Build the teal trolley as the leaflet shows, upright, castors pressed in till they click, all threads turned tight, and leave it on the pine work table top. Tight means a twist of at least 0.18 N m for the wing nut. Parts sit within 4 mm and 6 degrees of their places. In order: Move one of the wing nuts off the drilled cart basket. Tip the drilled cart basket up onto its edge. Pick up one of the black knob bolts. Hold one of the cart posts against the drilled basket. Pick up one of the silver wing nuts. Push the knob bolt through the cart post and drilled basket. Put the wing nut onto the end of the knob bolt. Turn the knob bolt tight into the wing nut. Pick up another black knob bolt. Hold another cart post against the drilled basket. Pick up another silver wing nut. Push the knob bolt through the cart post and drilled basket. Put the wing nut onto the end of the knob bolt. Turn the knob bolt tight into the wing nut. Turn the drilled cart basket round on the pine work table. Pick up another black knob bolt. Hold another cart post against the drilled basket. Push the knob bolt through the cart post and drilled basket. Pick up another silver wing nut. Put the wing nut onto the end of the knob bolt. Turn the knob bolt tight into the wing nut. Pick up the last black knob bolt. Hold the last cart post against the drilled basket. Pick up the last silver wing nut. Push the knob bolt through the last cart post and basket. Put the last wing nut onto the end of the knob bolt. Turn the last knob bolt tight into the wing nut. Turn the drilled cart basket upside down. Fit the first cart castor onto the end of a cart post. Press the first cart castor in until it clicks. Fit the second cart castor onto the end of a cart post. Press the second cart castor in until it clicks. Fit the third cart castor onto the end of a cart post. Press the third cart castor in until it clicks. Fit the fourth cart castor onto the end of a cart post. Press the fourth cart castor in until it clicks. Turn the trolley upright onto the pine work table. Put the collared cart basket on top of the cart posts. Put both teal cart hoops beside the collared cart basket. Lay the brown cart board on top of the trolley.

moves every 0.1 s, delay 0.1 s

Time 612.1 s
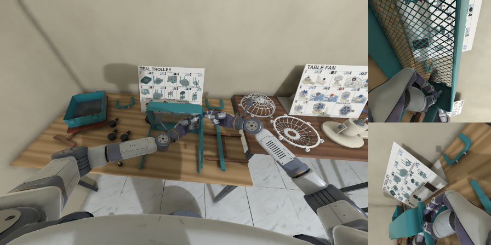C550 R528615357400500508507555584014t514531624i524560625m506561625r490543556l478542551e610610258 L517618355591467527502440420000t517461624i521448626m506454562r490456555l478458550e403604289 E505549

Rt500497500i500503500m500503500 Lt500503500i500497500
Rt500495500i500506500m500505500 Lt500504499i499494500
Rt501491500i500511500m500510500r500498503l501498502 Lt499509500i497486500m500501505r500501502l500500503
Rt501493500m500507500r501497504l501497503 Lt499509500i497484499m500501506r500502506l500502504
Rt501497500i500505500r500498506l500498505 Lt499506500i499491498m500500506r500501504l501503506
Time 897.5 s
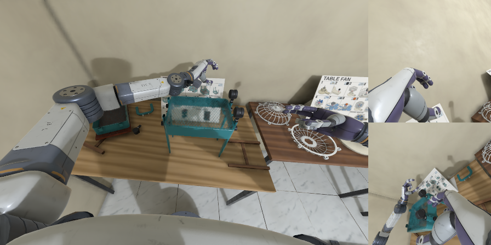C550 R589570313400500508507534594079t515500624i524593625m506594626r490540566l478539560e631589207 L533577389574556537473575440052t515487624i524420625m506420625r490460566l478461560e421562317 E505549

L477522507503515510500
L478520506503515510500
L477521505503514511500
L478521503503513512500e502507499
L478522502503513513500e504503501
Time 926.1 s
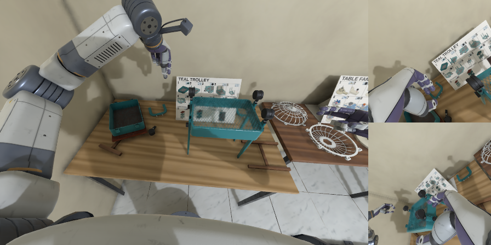C550 R618570310400500508507534594079t515500624i524593625m506594626r490540566l478539560e632586210 L481562365500600500492500400017t515469625i523437625m506437625r490460566l479461560e408547312 E505549

R516500499 B500516500
R517501499 B500516500
R515500499e503492503 B500515500
R514500499 B500514499
R513501499 B500513499
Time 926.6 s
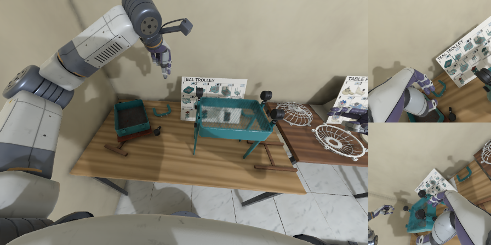C550 R627569310400500508507534594079t515500624i524593625m506594626r490540566l478539560e634583213 L481562365500600500492500400017t515469625i523437625m506437625r490460566l479461560e408547312 E505549

R513500499 B500512500
R512500499 B500511500
R510500499 B500510500
R509500499 B500509500
R509500499 B500509500
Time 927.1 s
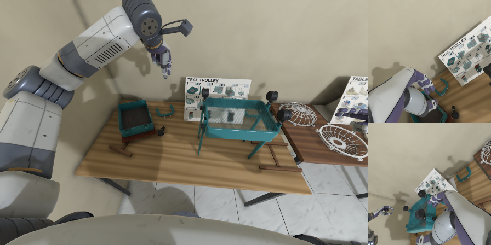C550 R634570309400500508507534594079t515500624i524593625m506594626r490540566l478539560e635580215 L481562365500600500492500400017t515469625i523437625m506437625r490460566l479461560e408547312 E505549

R508500499 B500507500
R506500500 B500506500
R505500500 B500505500
R504500500 B500504499
R502500500
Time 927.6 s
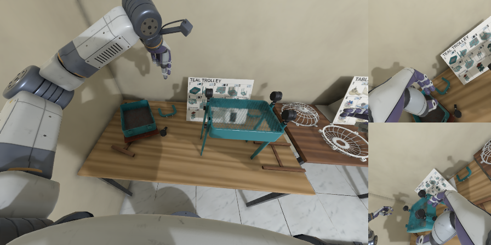C550 R637570309400500508507534594079t515500624i524593625m506594626r490540566l478539560e636579216 L481562365500600500492500400017t515469625i523437625m506437625r490460566l479461560e408547312 E505549

hold
hold
L500503501500502501500t500509500i500491500m500491500
L499506502501505501500t500516500i500484500m500484500
L497511503502509501500t500514500
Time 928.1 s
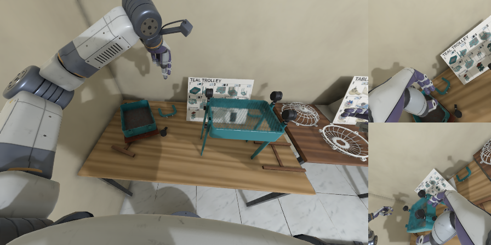C550 R638570309400500508507534594079t515500624i524593625m506594626r490540566l478539560e636579217 L481563365499600500490500401026t515474625i523433625m506432625r490460566l479461560e407548312 E505549

L496515503502512502500
L496519504502514503500m500498500
L497521505502516504500
L497521506503517504500
L498522506503517503500
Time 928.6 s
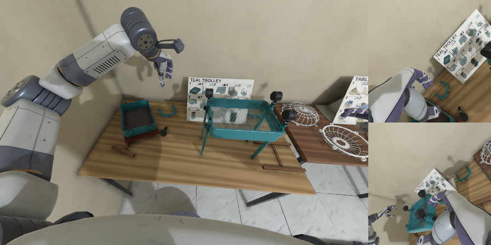C550 R638570309400500508507534594079t515500624i524593625m506594626r490540566l478539560e636579217 L479571367495600504468502405049t515485625i523421625m506422625r490460566l479461560e403553310 E505549

L499523505502516503500
L500523505502516503500
L502525506502516503500
L503526505502516503500
L504526505502517503500
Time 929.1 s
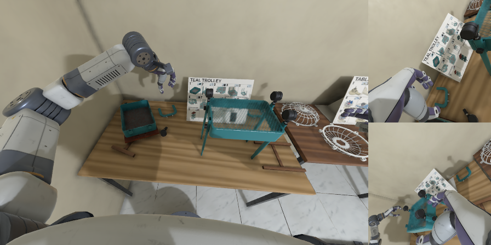C550 R638570309400500508507534594079t515500624i524593625m506594626r490540566l478539560e636579217 L479584371490599511440503420049t515485625i523421625m506422625r490460566l479461560e400560308 E505549

L504526505503517503500e499509498
L505527505502516503500e499508498
L505528504502516503500
L507529504502517503500
L506530503501517503500
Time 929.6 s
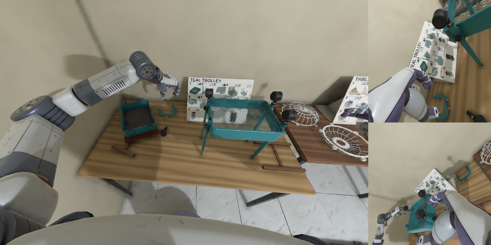C550 R638570309400500508507534594079t515500624i524593625m506594626r490540566l478539560e636579217 L482600374489598519416501446049t515485625i523421625m506422625r490460566l479461560e400568307 E505549

L505529502501516502500
L504529502501516501500
L502528501501516502500
L500527500500516502500
L499526499499516501500
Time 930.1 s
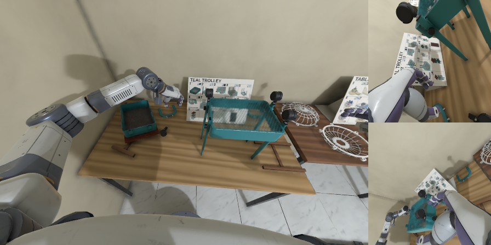C550 R638570309400500508507534594079t515500624i524593625m506594626r490540566l478539560e636579216 L484614375491597523404498471049t515485625i523421625m506422625r490460566l479461560e402573307 E505549

L497525498499517501500
L495523497499517501500
L492522497499517501500
L491520496498517501500
L490519495497517502500
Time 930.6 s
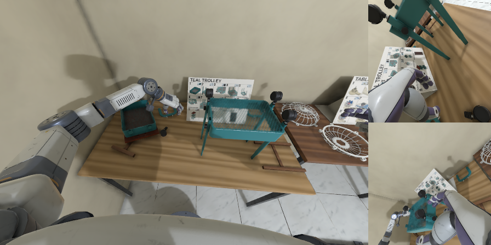C550 R638570309400500508507534594079t515500624i524593625m506594626r490540566l478539560e636579217 L481629373497597523400495505049t515485625i523421625m506422625r490460566l479461560e406580306 E505549

L489517495497517502500
L488515495497517501500e506501503
L488514495497517501500
L488513496497517501500
L489512495497517501500
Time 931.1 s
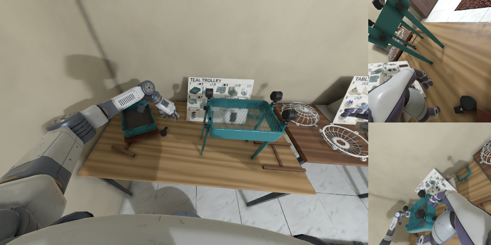C550 R638570309400500508507534594079t515500624i524593625m506594626r490540566l478539560e636579217 L475637370501598518407494537049t515485625i523421625m506422625r490460566l479461560e410582308 E505549

L489511495496518501500
L489510495496517501500
L489510495497517501500
L489509496497517500500
L490509496497517500500
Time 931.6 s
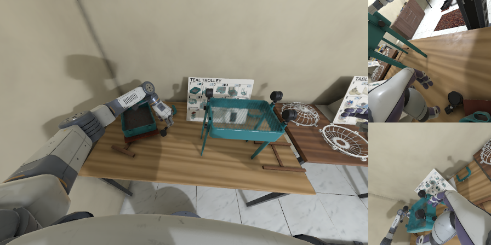C550 R638570309400500508507534594079t515500624i524593625m506594626r490540566l478539560e636579216 L469643367505599511424497565049t515485625i523421625m506422625r490460566l479461560e417582310 E505549

L491510496497515501500
L493512497498512501500
L495515498498509500500
L497516499499505500500
L499513499
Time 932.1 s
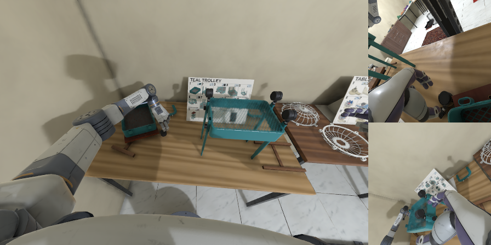C550 R638570309400500508507534594079t515500624i524593625m506594626r490540566l478539560e636579217 L466649366507600505441500581049t515485625i523421625m506422625r490460566l479461560e424583312 E505549

L500508500500501501500
L500504500
L500501500500500500500
hold
hold
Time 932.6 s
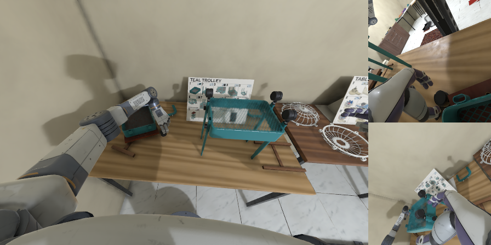C550 R638570309400500508507534594079t515500624i524593625m506594626r490540566l478539560e636579217 L465653365507600505443500582049t515485625i523421625m506422625r490460566l479461560e427584312 E505549

L500501500
L500504500
L500507500
L500509500
L501511500
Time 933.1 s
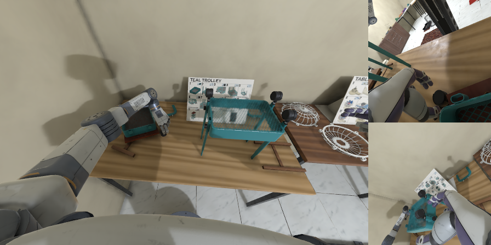C550 R638570309400500508507534594079t515500624i524593625m506594626r490540566l478539560e636579217 L465655365507600505443500582049t515485625i523421625m506422625r490460566l479461560e428585312 E505549

L500512500
L500512500
L500511500
L500511500
L500510500
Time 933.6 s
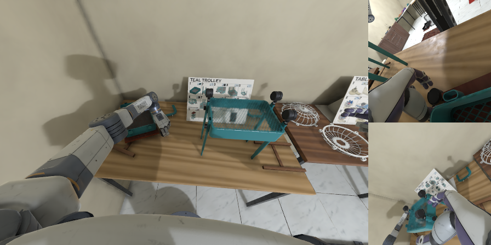C550 R638570309400500508507534594079t515500624i524593625m506594626r490540566l478539560e636579217 L465661365507600505443500582049t515485625i523421625m506422625r490460566l479461560e433587312 E505549

L501507500
L500504501
L500502501
L500501500500499500500
L500500500
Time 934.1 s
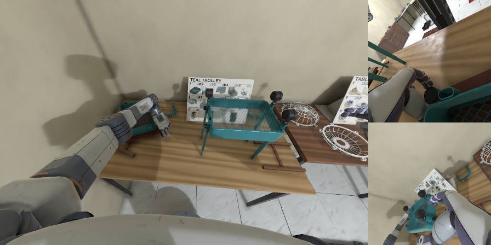C550 R638570309400500508507534594079t515500624i524593625m506594626r490540566l478539560e636579216 L465664365507600505443500582049t515485625i523421625m506422625r490460566l479461560e438587313 E505549

hold
Lt500494500i500505500m500505500
hold
Lt500494500i500505500m500505500
Lt500495500i500505500m500505500
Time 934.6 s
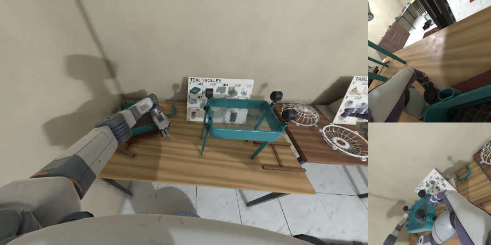C550 R638570309400500508507534594079t515500624i524593625m506594626r490540566l478539560e636579217 L465664365507600505442500581040t515480625i523426625m506426625r490460566l479461560e437587313 E505549

Lt500500499i500502500m500505500
Lt500499500i500501500m499500500
Lt501490498i500504499m500502499r500500499l500500499
Lt501480496i499508498m500506498r500500497l500500497
Lt502475493i499511497m500510496l501500497
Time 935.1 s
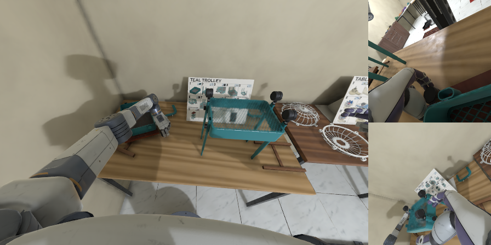C550 R638570309400500508507534594079t515500624i524593625m506594626r490540566l478539560e636579216 L465664365507600505442500581035t515478624i524427625m506428625r490460565l479461558e437587312 E505549

Lt502477494r500500497
Lt501485497i499509499m500508498r500500497l501499497
hold
Lr500500497l500500498
Lt501484496i499509498r500500497l500500498
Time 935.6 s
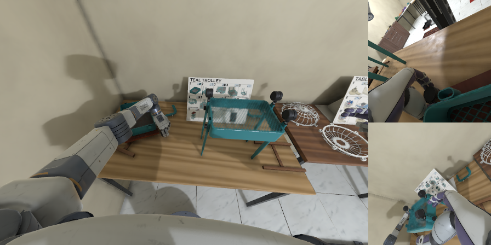C550 R638570309400500508507534594079t515500624i524593625m506594626r490540566l478539560e636579216 L465664365507600505442500581035t515478624i524428626m506429625r490460561l479460555e437588313 E505549

hold
hold
L501499500r500499498l500499498
L501496499
L502493498
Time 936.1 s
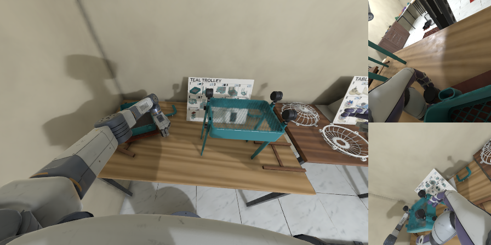C550 R638570309400500508507534594079t515500624i524593625m506594626r490540566l478539560e636579216 L466664365507600505442500581034t515478624i524428625m506429625r490460557l479460552e437587312 E505549

L503490498r499499499l500499499
L503486498e485494500
L504483498
L503482498r500498499
L503483497
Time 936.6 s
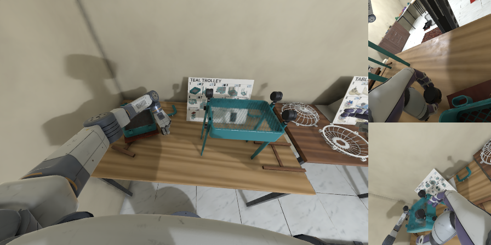C550 R638570309400500508507534594079t515500624i524593625m506594626r490540566l478539560e636579216 L467656364507600505442500582034t515478624i524428625m506429625r490458556l478458551e428585312 E505549

L503487498
L502492499
L501496500
hold
hold
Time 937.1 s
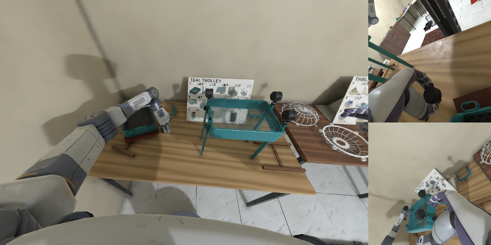C550 R638570309400500508507534594079t515500624i524593625m506594626r490540566l478539560e636579216 L468652364507600505442500581034t515478624i524428625m506429625r490457556l478458551e425584312 E505549

hold
L502497499501498500500t503476493i499512497m499510496
L504494497502496500500t503474493i499513497m499511496
L507488495503492499500t503473492i498514497m500512496
L511483493504488498500m500512496
L513479491505485498500t503472491i498515496m500513496
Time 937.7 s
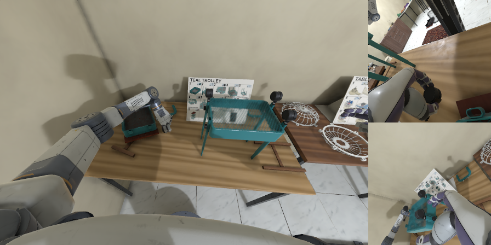C550 R638570309400500508507534594079t515500624i524593625m506594626r490540566l478539560e636579216 L471648362507599509435498576034t515477624i524428625m506430625r490457556l478458551e416585309 E505549

L515477489505483497500e467497487
L515475489504483495500t502473492m500512496e471496488
L515475490502483494500t503470490i498516496m499514495e476498488
L515476491501483492500t503467488i498518495m499515494e479499488
L515477491500483492500t503468489i498517495
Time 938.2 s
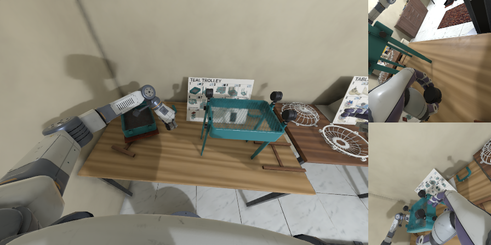C550 R638570309400500508507534594079t515500624i524593625m506594626r490540566l478539560e636579217 L478637358509598518416498554033t515477624i524428625m506430625r490457556l478458551e404583304 E505549

L515476491499483491500t503467488i498518495
L514477491498484490500t502474492i498514496m500512496
L513478492497486490500t503472491i498515496
L513479492496487490500t502474492i499514496
L513478492495486489500i499514497
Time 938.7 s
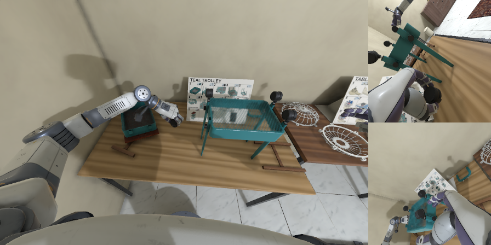C550 R638570309400500508507534594079t515500624i524593625m506594626r490540566l478539560e636579217 L486624353519596520405514527033t515477624i523428625m506430625r490457556l478458551e396583298 E505549

L512479493494487489500
L512479493493488488500
L512480493493488488500
L512481493492489488500e493499494
L512481493492490488500
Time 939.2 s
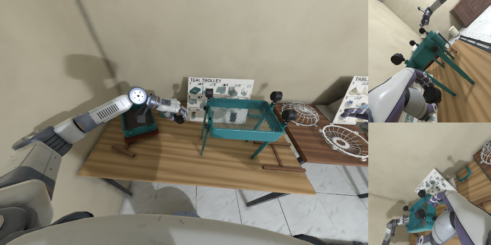C550 R638570309400500508507534594079t515500624i524593625m506594626r490540566l478539560e636579216 L494612349535592516406535500033t515477624i524428625m506430625r490457556l478458551e391585294 E505549

L511481493491490488500
L511481493490490488500
L511482493490491488500
L511482494490492487500
L511482494489492487500
